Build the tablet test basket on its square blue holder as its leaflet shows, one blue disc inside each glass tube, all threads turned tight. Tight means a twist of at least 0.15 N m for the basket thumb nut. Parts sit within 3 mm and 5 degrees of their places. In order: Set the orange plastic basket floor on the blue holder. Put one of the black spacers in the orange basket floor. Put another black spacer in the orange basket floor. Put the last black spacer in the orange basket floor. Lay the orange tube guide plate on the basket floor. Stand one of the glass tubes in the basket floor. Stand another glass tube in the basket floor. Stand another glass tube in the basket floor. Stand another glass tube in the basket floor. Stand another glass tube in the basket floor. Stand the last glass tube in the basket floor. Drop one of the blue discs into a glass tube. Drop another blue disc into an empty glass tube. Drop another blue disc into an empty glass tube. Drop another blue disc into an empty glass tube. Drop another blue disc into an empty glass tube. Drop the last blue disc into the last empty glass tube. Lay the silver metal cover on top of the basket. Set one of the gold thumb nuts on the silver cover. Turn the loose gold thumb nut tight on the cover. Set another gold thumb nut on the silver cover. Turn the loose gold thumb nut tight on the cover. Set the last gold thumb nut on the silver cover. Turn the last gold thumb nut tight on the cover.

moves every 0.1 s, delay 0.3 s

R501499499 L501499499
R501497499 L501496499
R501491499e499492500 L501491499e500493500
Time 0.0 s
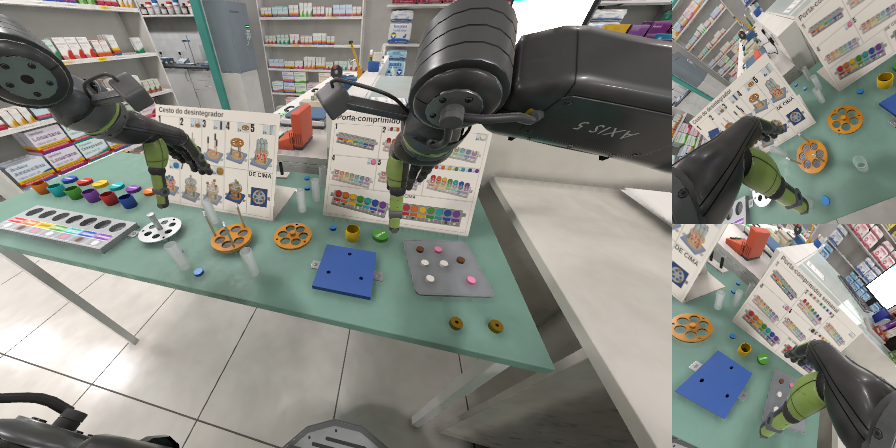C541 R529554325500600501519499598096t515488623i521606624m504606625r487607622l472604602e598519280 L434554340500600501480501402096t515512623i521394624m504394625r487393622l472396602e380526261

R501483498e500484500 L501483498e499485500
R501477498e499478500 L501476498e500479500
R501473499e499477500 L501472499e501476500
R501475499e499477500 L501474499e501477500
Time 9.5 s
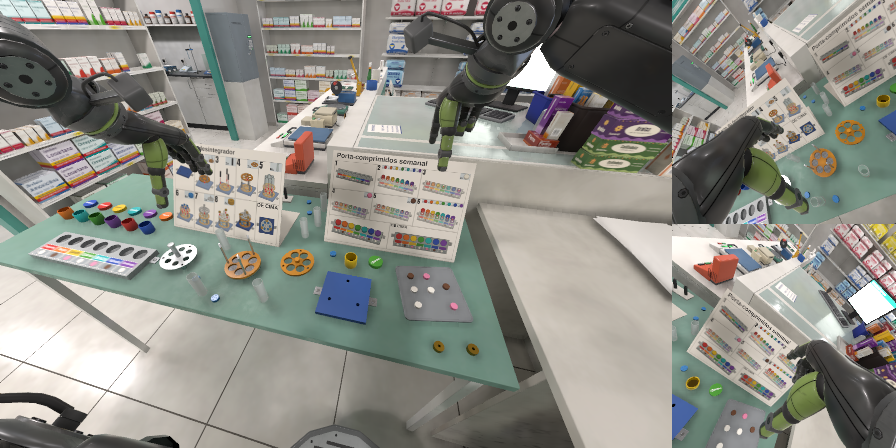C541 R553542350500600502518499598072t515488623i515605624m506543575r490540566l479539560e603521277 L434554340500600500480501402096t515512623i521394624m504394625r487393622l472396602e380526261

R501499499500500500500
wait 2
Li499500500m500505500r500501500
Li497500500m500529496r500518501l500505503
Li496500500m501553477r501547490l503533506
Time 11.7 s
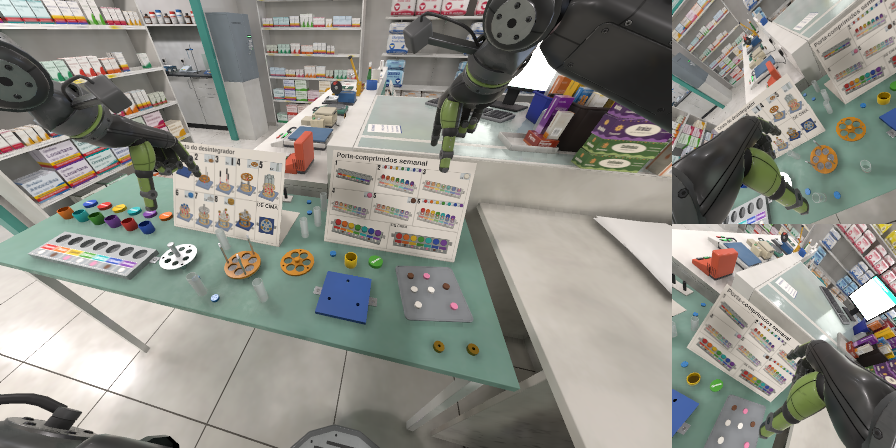C541 R553542350500600500519500598072t515488623i515605624m506543575r490540566l479539560e603521277 L428555339503600499479500402072t515512623i515395624m506457574r490460566l479461559e378530259

L487512498498505496500e495519497
L490514499498507495500e496520499
R501499498 L494516500498509495500e497523503
L497516501499510495500e498524507
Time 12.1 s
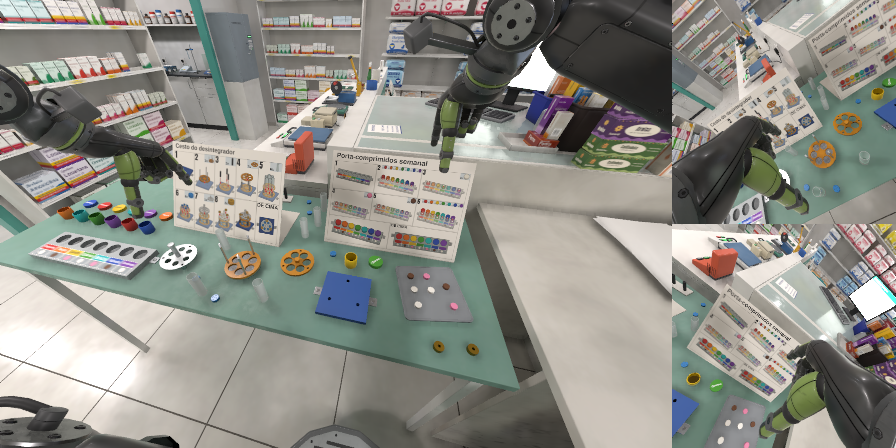C541 R553542350500600500519500598072t515488623i515605624m506543575r490540566l479539560e603521277 L421559339508600496475498403072t515512623i515395624m506457574r490460566l479461559e375538257

L502517502499512495500e499522510
L507517504499514495500e502523514
L512516505500515496500e503524518
Re499499501 L517514507501516497500e506520520
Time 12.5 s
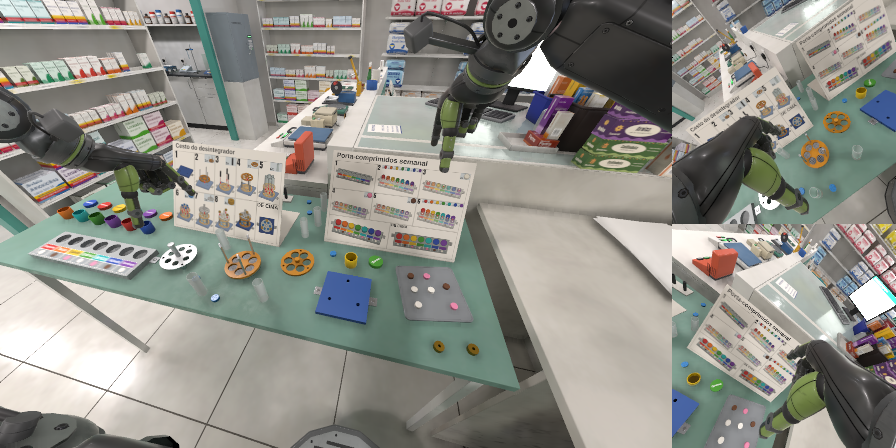C541 R553542350500600500519500598072t515488623i515605624m506543575r490540566l479539560e603521277 L419566340516598492461499408072t515512623i515395624m506457574r490460566l479461559e374547258

L521512508502518497500e507516523
L524508508503519498500e509512525
L525507508503519499500e510508526
L526504509504518500500e511503526
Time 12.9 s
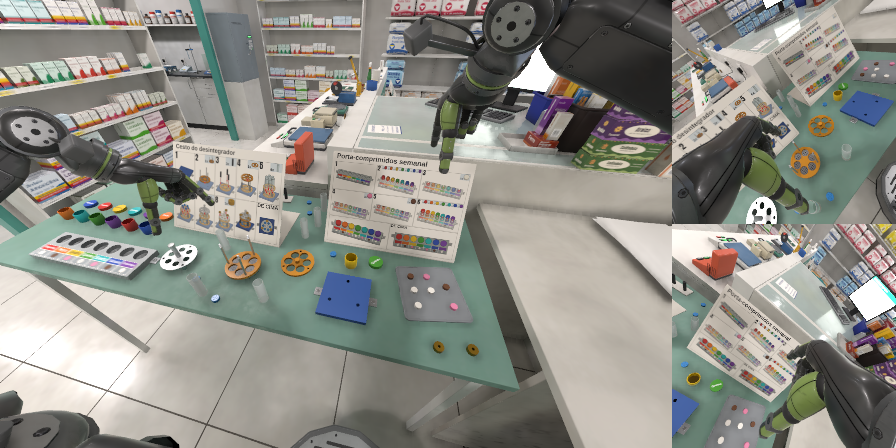C541 R553543350500600500519500598072t515488623i515605624m506543575r490540566l479539560e603521277 L425574343519597488441502419072t515512623i515395624m506457574r490460566l479461559e375557265

L526501508504518501500e512500526
L526498507505518502500e513496526
L524497507505517502500e513494524
L523496506505516503500e512491521
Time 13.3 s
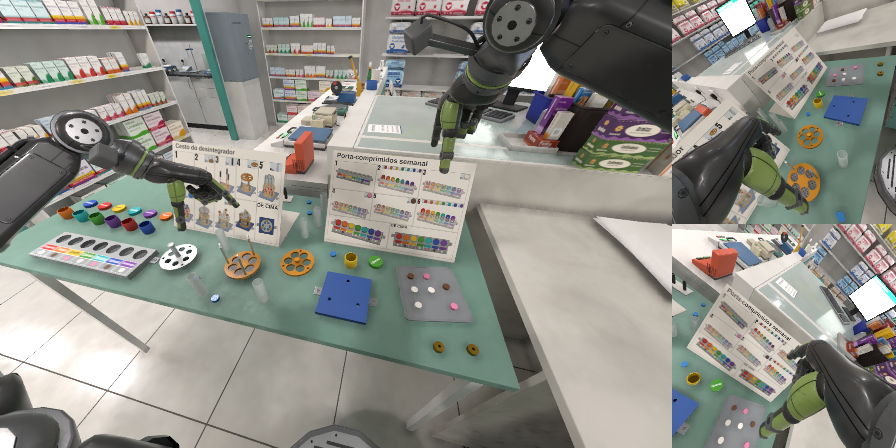C541 R553542349500600500519500598072t515488623i515605624m506543575r490540566l479539560e603521277 L435577347516598488421506439072t515512623i515395624m506457574r490460566l479461559e380560275

L520494505505514503500e511488519
Re499500501 L517493504505513504500e511487516
L514493504505512504500e511488514
L513493503505510504500e510488512
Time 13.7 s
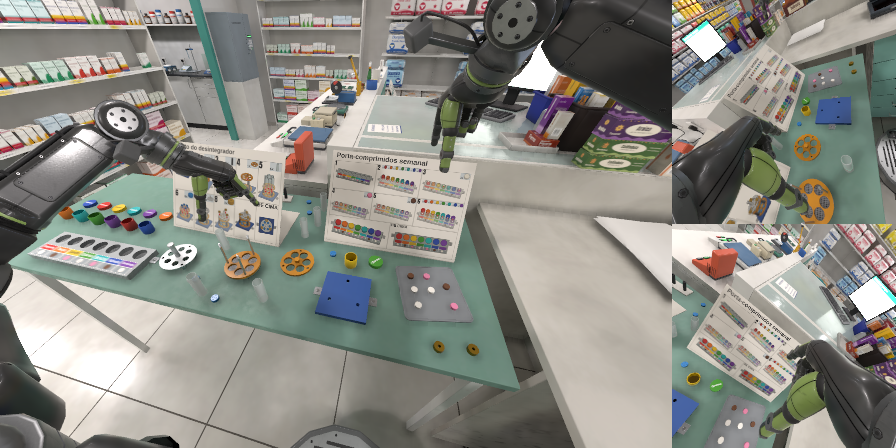C541 R553542349500600500519500598072t515488623i515605624m506543575r490540566l479539560e603521277 L445576351510599491408506461072t515512623i515395624m506457574r490460566l479461559e385557285

L510494502504508503500e509489511
L508494501503507503500e508491509
L506495501502505502500e507492508
L504496500502503502500e504494504
